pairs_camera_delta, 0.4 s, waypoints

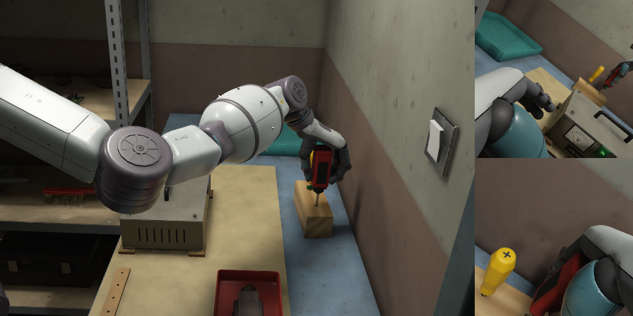R 217 44 1215, -2 89 46, 100 -1 6, 36, tips 22 28 153, 34 84 155, 9 84 155. L -411 -22 1370, 54 70 -47, -80 25 -55, 105, tips 21 5 153, 30 -121 155, 6 -121 154. Base. Camera 1549, 3 -89 -45

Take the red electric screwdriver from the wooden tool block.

R: position x=+1 y=-54 z=-28 rotation rx=+0.0 ry=+0.0 rz=+0.0 grip=-15 thumb thumb_x=+3 thumb_y=+35 thumb_z=-10 index index_x=-2 index_y=-18 index_z=-5 middle middle_x=-1 middle_y=-17 middle_z=-6 | L: position x=-1 y=+0 z=+0 thumb thumb_x=+0 thumb_y=+0 thumb_z=+0 middle middle_x=+0 middle_y=+0 middle_z=+0 | base forward=+0 left=+0 turn_left=+0.0
